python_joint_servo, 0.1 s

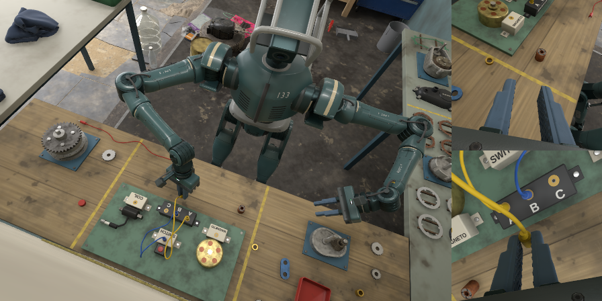R joints 94 44 -97 108 -99 74 -99, 489 -151 149, 25 9 -96, -25 -96 -15, 12. L joints 76 96 -81 113 -39 58 -72, 385 309 219, 27 -77 -57, -95 -33 -1, 26. Torso joints 383. Base. Camera 777 25 1039, -50 -9 -86, -34 93 10
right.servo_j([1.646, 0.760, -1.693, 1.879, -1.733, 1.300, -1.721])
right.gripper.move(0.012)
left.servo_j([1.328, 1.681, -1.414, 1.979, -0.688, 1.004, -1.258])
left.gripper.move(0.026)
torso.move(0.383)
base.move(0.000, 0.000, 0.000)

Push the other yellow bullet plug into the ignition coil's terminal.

right.servo_j([1.668, 0.893, -1.734, 1.915, -1.824, 1.235, -1.839])
right.gripper.move(0.000)
left.servo_j([1.325, 1.684, -1.416, 1.980, -0.680, 0.998, -1.249])
